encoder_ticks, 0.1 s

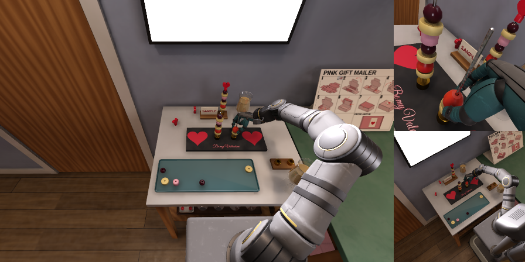R joints 49 52 42 86 17 43 -53, 551 -30 82, -19 38 -91, 89 45 0, 14, tips 13 21 105, 13 58 105, 6 38 54. Torso joints 547. Base. Head -1 50. Camera 17 157 696, 65 -1 -76, -1 -100 0
2609,2634,2525,3026,2236,2532,1447,14,13,21,105,13,58,105,6,38,54,547,0,0,2048,2040,2612

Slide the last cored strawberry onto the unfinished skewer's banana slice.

2609,2636,2525,3027,2236,2530,1445,16,13,19,105,13,60,105,6,38,54,547,0,0,2048,2040,2612
